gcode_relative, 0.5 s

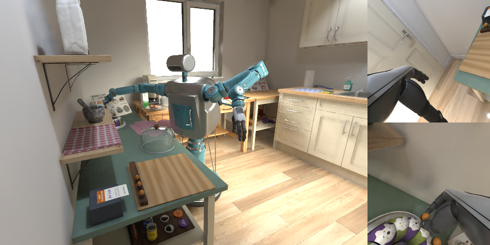R 415 -769 137, 6 -3 -100, 71 -71 6, 6, tips 14 32 124, 15 61 126, 7 45 62. L 349 530 210, 0 0 -100, -73 -68 0, 96, tips 15 12 123, 21 -106 124, 4 -106 125. Base. Camera 1195 907 556, -72 -63 -30, -65 76 -2

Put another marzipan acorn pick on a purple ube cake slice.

T1 G91 G1 X-0.1 Y-0.5 Z-26.5 A0.0 B0.0 C0.0 S0.0
